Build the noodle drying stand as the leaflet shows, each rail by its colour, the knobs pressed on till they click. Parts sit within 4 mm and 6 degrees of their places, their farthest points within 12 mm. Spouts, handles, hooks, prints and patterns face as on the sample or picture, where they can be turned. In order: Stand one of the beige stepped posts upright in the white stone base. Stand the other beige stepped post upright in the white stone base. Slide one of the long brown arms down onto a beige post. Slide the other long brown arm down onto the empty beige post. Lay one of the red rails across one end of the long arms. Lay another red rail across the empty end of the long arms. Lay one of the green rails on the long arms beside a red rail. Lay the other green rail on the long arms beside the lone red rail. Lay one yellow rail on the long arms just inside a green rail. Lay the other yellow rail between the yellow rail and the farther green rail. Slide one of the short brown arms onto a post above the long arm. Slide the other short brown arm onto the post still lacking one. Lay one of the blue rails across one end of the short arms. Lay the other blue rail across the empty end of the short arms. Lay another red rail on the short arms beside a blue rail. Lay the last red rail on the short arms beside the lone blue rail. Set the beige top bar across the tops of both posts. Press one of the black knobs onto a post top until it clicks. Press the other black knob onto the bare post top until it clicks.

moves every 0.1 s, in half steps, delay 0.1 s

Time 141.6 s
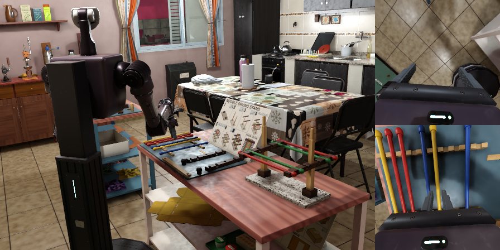C516 R467661765516598510548501412021e451614669 L304663776496599515593508465110e333621682

hold
hold
R502512497500500497500
R504528498500502497500
R501540498
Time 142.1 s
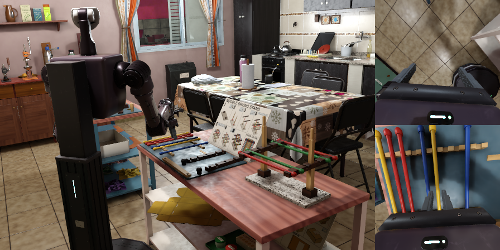C516 R467662764517598510548500412021e452614669 L304663776496599515593508465110e333621682

R501542498
R501536498
R501526498
R500514497
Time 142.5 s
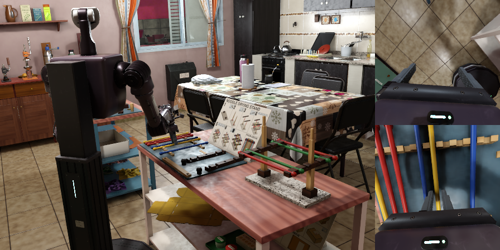C516 R467672765518598509547500412021e452614669 L304663776496599515593509465110e333621682

hold
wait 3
R501498498500500500479
hold
hold
